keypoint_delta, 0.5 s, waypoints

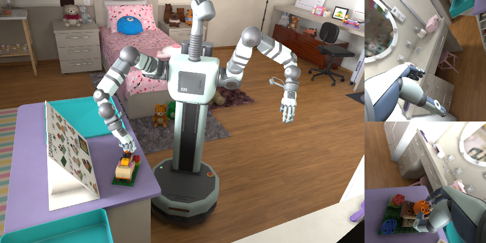R -196 800 1001, 1 100 1, 81 -1 -59, 16, tips 14 19 91, 14 58 91, 6 38 53, -9 36 47. L 518 648 1132, 0 100 0, 14 0 99, 81, tips 13 10 103, 18 -89 104, 3 -90 105, -11 -90 102. Base. Camera 1688, 3 53 85, 100 -6 0

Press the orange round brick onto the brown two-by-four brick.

R499506498512501491488501509t500507498i501492497m500500500r500500500 L500500500 B500500500
